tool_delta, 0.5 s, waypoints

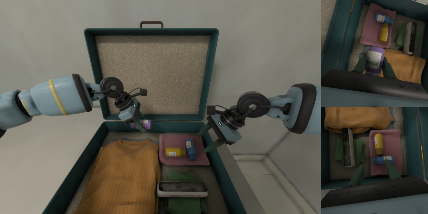R 173 355 275, -45 89 5, -13 -12 98, 57. L -74 338 348, 47 88 0, -1 0 -100, 41. Base. Head 0 34. Camera 521, 0 56 83, 100 0 0

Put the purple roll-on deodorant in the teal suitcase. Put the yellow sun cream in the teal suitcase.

R455470443496497483503 L528487547500500499494 B500500500
